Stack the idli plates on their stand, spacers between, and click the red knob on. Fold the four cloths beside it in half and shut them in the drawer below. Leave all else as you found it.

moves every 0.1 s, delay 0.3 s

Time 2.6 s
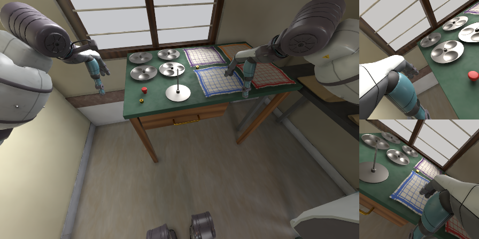C554 R560579357500600500477500597119t521486652i530630654m506630655e661558275 L413582362499600500524500403119t522514652i530370654m506370654e359582256 E486554

hold
B505497500
B516491500
B530484500
B540478500
B543476500
B539479500
B527485500
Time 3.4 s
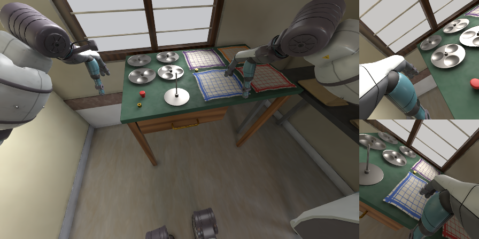C554 R560578357500600501477499597119t521486652i530630654m506630655e661558274 L413582362500600500524500403119t522514652i530370654m506370654e358582255 E486554

B511494500
hold
hold
hold
hold
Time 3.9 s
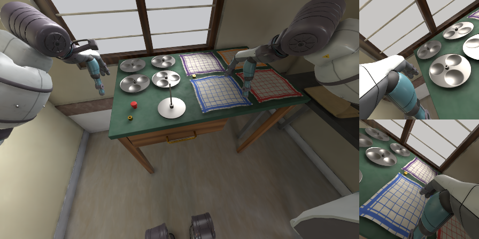C554 R560579357500600500477500597119t521486652i530630654m506630655e661558274 L413583362499600499524499403119t522514652i530370654m506370654e358581255 E486554

hold
hold
hold
hold
hold
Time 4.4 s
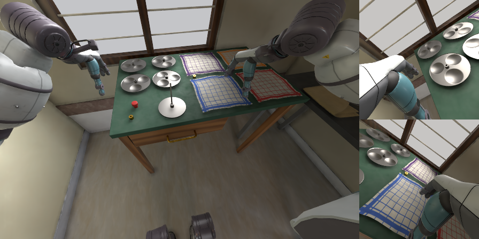C554 R560579357500600500477500597119t521486652i530630654m506630655e661558275 L413582362499600500524500403119t522514652i530370654m506370654e358582256 E486554

hold
hold
Li502500500m501500500
Li503500500m502500500
Li503500500m503500500
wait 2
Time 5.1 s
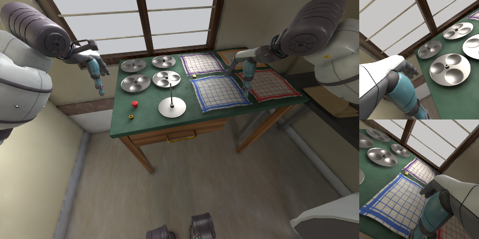C554 R560579357500600500477500597119t521486652i530630654m506630655e661558275 L413582362499600500524500403119t522514652i530371654m506370654e359582256 E486554

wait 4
Ri502500500m501500500
Ri503500500m502500500
Ri503500500m503500500
hold
hold
hold
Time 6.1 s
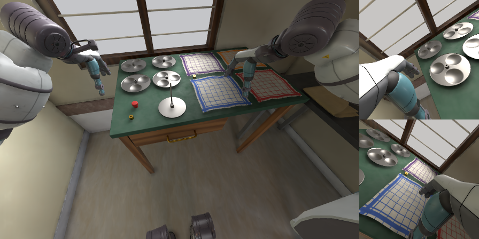C554 R560579357500600500477500597119t521486652i532629654m507630655e661558275 L413582362499600500524500403119t522514652i533371654m509370654e359582256 E486554

hold
R497501503t500501500i500496501m500498500 L502500502t500499500i500504501m500502500
R494501507500501500500t500505501i500492501m500495500 L504501504500501500500t500495501i500508501m500505500
R490503513t500508501i500490500m500492500 L506502508500502500500t500492501i500510500m500508500
R487504517500502500500t500509501i500490500m500490500 L508502510500503500500t500490501i500510500m500510500
R484505520500502500500t500510500i500491500m500490500 L511502512500503500500t500490500i500509500m500511500
R482504521500502500500t500510500i500490500m500489500 L512502512500503500500t500490500i500510500m500511500
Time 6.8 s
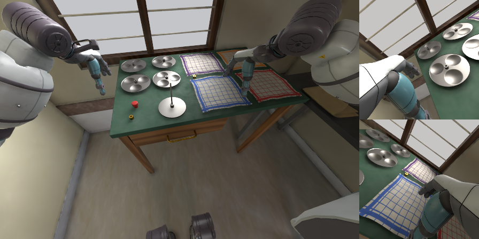C554 R559579359500600500477500597117t521488652i533624655m509628654e660561277 L414582363499600500524500403117t522512652i533376655m509372654e359582257 E486554

R481504521500502500500t500510500i500490500m500489500 L512502512500504500500t500490500i500510500m500510500
R481504521501502500500t500510500i500490500m500489500 L511502512500504500500t500490500i501510500m500510500
R482505521501502500500t500511500i500490500m500490500 L512502512501503499500t500489500i501510500m500510500
R483505521501502500500t500511500i500489500m500490500 L512502513501503499500t500489500i500511500m500511500
R482505521500502500500t500511500i501489500m500489500 L512502513500504500500t500489500i500511500m500511500
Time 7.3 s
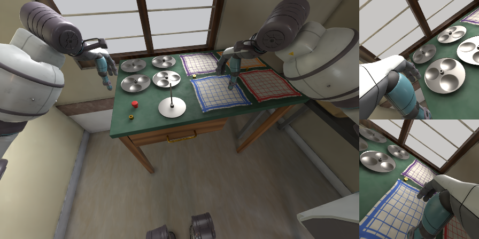C554 R550581369500600499481501598084t522504653i533608655m509611654e647573291 L419583369499600499518499402084t522495653i533392655m509389654e363582263 E486554

R482505522500503500500t500510500i500489500m500489500e474513520 L512502513500504500500t500490500i500511500m500511500
R482505522t500509500i500495500m500490500e474512519 L511502512501503500500t500491500i500505500m500510500
R482505521501502500500t500508500i500497500m500495500 L511502512501503500500t500492500i500503500m500505500
R483504521501502500500t500503500m500497500 L511502512500503500500t500498500m500503500
R482504521501503500500t500503500 L512502512500504500500t500502500m501500500
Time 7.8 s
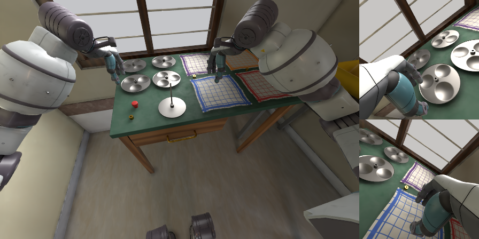C554 R541584381500600499485501599050t522521653i534590655m509593655e634580302 L426585376500600499511499401050t522479653i534410655m509407654e368583269 E486554

R482505521t500503499i500497499m500497499 L512502513500504500500t500496499i500503499m500503499
R482505522501502500500t500501500i500499500m500499500 L512502513501503500500t500499500i500501500m500501500
R482504522501502500500 L512502513501503499500t500498500i500501500m500501500
R483504521500502500500e476505513 L511502512500504499500t500493499i499503500m500503499
R485504518500502500500 L510502511500503500500t500499500i500499500m500499500
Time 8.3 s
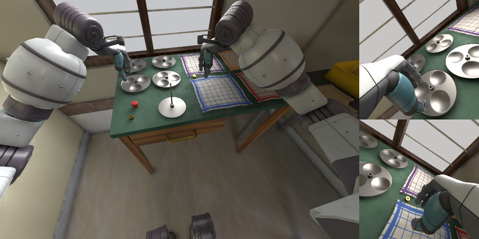C554 R531587392500600500489500599037t522529653i534587654m509587654e622583311 L432586383499600499505499400039t522473653i534413654m509413654e373583275 E486554

R487504515501502500500 L509502509501502500500
R490503511 L506501506501502500500m500498501
R494501508501501500500 L504500504
hold
R499500501
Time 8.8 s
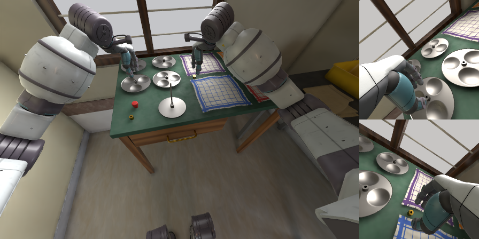C554 R523589403500600499493501600038t521529653i534586655m509587654e610585318 L438587389500600500499500400035t522469653i534414654m509413654e378583279 E486554

hold
hold
R500501500t500502500i500498500m500498500 Lt500498500i500501500m500502500
R500502500t500505500i500496500m500496500 L500502499t500495500i500505500m500505500
R501504499t500509498i500496499m500496499 L500504499t500496500
R501505499t500501500i500499500m500499500 L499505499t500497500i500501500m500502500
